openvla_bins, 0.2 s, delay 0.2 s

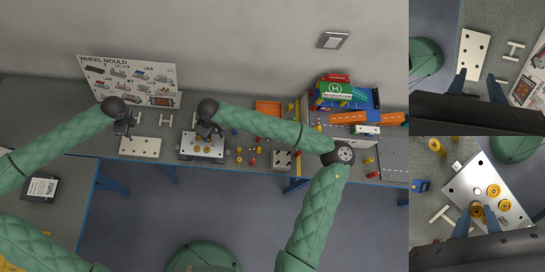R 14 1 1207, -1 48 88, -55 73 -40, 29. L -317 -24 1158, 1 35 94, 10 -93 35, 42. Base. Camera 1248, 0 -35 -94

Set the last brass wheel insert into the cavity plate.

129 128 127 128 128 128 0 128 128 128 128 128 128 97 128 128 128
